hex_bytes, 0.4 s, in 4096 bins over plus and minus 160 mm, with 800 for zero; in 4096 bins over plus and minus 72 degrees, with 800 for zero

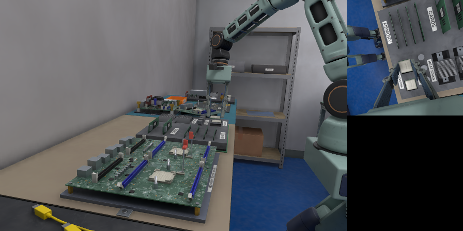R 174 194 1004, -6 97 -22, -97 0 22, 39. Base. Camera 252, 1 21 98, 100 -3 0

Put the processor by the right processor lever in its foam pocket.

7597E58E28028037F9C8F800800800
